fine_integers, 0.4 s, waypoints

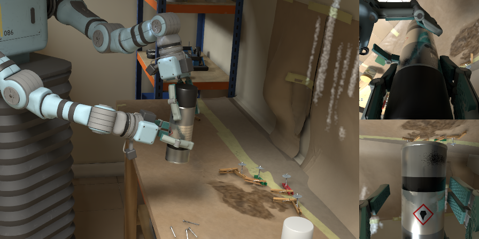R 618 71 263, 49 80 -35, -85 52 -1, 94. L 619 80 337, 34 -6 -94, -4 100 -8, 65. Camera 1269 -1003 785, -49 80 -35, 84 54 5
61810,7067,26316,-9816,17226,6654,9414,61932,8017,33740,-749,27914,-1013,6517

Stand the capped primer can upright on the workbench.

59095,2803,28159,-9822,17205,6648,11005,58637,15542,32118,-2030,27846,-587,5431
